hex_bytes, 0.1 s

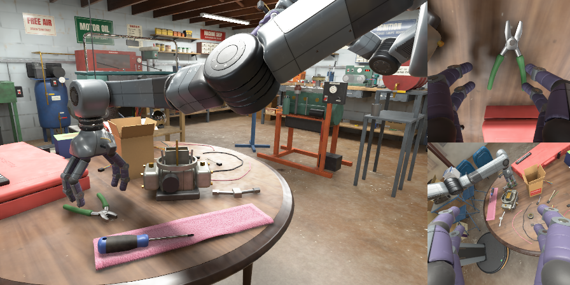R 159 -89 1046, -51 60 -62, -48 40 78, 151, tips 22 -87 176, 22 87 176, -22 87 176, -22 -87 176. L -317 340 707, 0 100 0, -63 0 -78, 104, tips 22 62 176, 22 -62 176, -22 -62 176, -22 62 176. Camera 385, 0 27 96, 100 -2 0

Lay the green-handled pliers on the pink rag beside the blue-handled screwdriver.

8008008008008008000008008008008008008008008008008008008008098018028008008004E6800800800800800800800800800800800800
